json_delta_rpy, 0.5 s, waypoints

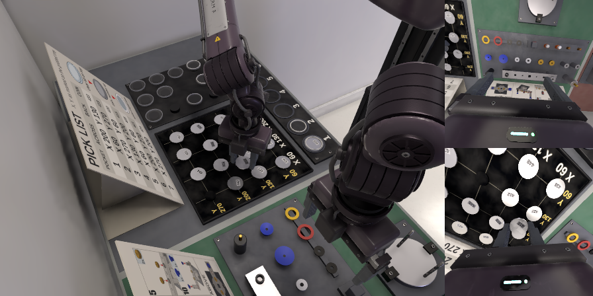R 391 -24 60, 1 0 -100, -62 78 0, 39. L 417 286 236, 0 0 -100, 0 100 0, 110. Base. Camera 658 396 742, -28 -55 -79, -88 47 -2

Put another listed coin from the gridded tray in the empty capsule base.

{"right": {"position": {"x": -169.2, "y": -45.9, "z": -1.4}, "rotation": {"roll": -0.3, "pitch": 0.6, "yaw": 4.7}, "grip": 0.30}, "left": {"position": {"x": 0.0, "y": 0.5, "z": -0.2}}, "base": {"forward": -0.1, "left": -0.2, "turn_left": 0.0}}
